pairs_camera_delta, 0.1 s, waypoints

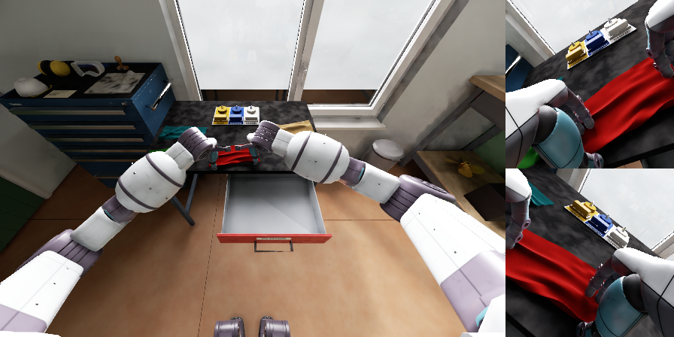R 6 -58 804, 0 61 79, -16 -78 60, 44, tips 21 25 153, 30 90 154, 6 89 154. L -178 -32 784, 0 62 78, 16 78 -61, 43, tips 21 -26 153, 30 -90 154, 6 -89 154. Base. Head 0 52. Camera 1418, 0 -62 -79

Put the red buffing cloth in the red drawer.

R: position x=+0 y=+0 z=+3 rotation rx=-0.3 ry=+0.0 rz=+0.0 grip=-5 thumb thumb_x=+0 thumb_y=+4 thumb_z=+0 index index_x=+0 index_y=-4 index_z=+0 middle middle_x=+0 middle_y=-3 middle_z=+0 | L: position x=-2 y=-2 z=+4 rotation rx=-0.2 ry=+0.0 rz=+0.0 grip=-5 thumb thumb_x=+0 thumb_y=-4 thumb_z=+0 index index_x=+0 index_y=+4 index_z=+0 middle middle_x=+0 middle_y=+3 middle_z=+0 | base forward=+0 left=-1 turn_left=+0.0 | head pan=-0.9 tilt=-0.6
